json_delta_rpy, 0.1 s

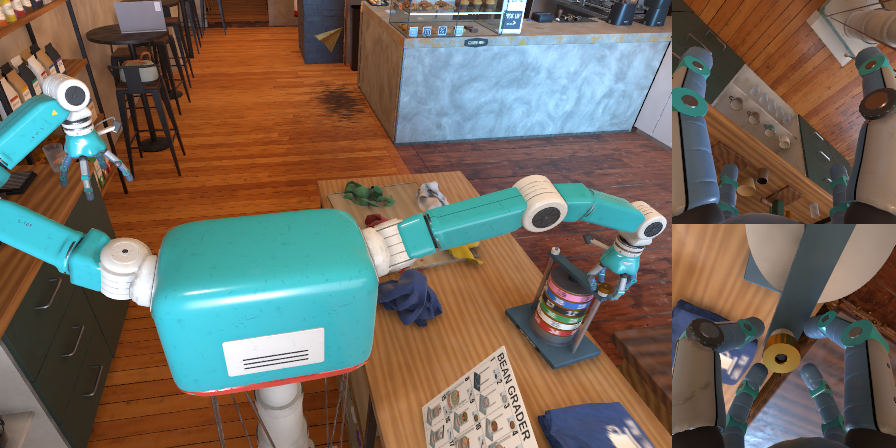R -18 -853 280, 1 1 -100, -30 -95 -1, 46, tips 0 -29 123, 30 0 123, 0 30 123, -29 0 123. L 333 374 522, 0 0 -100, 0 -100 0, 126, tips 0 73 123, 73 0 123, 0 -73 123, -73 0 123. Base. Camera -685 9 1073, 79 -17 -59, -20 -98 2

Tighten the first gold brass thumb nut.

{"right": {"grip": 0.21, "thumb": {"thumb_x": 0.0, "thumb_y": 3.0, "thumb_z": 0.0}, "index": {"index_x": -4.0, "index_y": 0.0, "index_z": 0.0}, "middle": {"middle_x": 0.0, "middle_y": -3.0, "middle_z": 0.0}, "ring": {"ring_x": 4.0, "ring_y": 0.0, "ring_z": 0.0}}}
